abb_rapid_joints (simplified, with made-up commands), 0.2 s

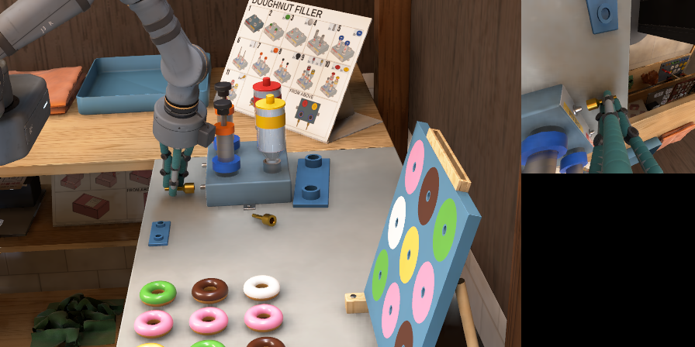R joints 75 -102 54 101 30 38 40, 390 111 28, -17 30 -94, -85 -52 -1, 14. Torso joints 802. Camera 553 -1496 764, 1 91 -41, 100 -3 -4
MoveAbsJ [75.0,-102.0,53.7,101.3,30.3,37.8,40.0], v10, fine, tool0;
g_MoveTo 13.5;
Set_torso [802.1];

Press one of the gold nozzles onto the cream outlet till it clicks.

MoveAbsJ [72.7,-99.1,54.3,99.4,28.5,39.0,40.9], v80, fine, tool0;
g_MoveTo 0.3;
